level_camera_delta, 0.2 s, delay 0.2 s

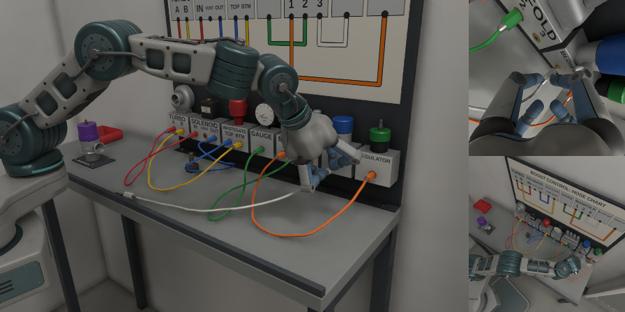R 180 339 753, 47 83 31, 76 -20 -61, 26, tips 0 -24 161, 21 0 158, 0 20 124, -21 0 124. Base. Camera 431, -2 36 93, 100 5 0

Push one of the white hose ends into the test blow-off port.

R499501504500499500481t500525491i506500502m500501501r500500500 B500500500
